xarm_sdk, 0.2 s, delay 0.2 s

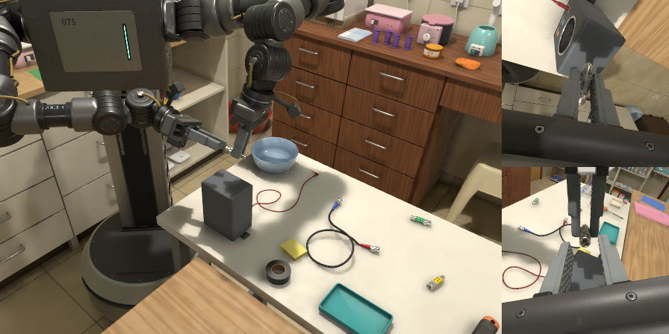R 475 312 1036, 49 85 -20, 80 -35 48, 30. L 500 359 1032, 13 -30 -95, 86 -44 25, 13. Camera 1286 311 1571, -80 8 -60, 8 100 2
right.set_servo_cartesian([475.4, 312.1, 1036.4, 112.5, -58.4, 130.5])
right.set_gripper_position(231)
left.set_servo_cartesian([500.2, 359.4, 1032.3, 165.1, 11.7, 60.1])
left.set_gripper_position(102)

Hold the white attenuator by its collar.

right.set_servo_cartesian([486.4, 333.0, 1030.5, 112.2, -58.4, 130.8])
left.set_servo_cartesian([500.3, 359.6, 1032.3, 165.1, 11.7, 60.1])
left.set_gripper_position(0)
